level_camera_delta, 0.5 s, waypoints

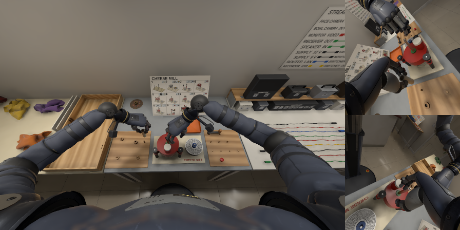R 23 559 256, -1 100 0, -88 0 -47, 35, tips 15 22 124, 23 72 126, 6 72 125, -10 40 66, -21 38 60. L -164 588 312, 0 100 1, -98 0 -19, 12, tips 15 -33 124, 24 -59 125, 5 -61 125, -10 -43 56, -22 -42 51. Base. Head 0 54. Camera 1626, 0 81 58, 100 0 0

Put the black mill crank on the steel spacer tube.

R583522548500558500501t500499500i500500500m500500500r500500500l500501500 L611398464500494499488t501482494i498509497m500509496r500500500l501501501 B500500500
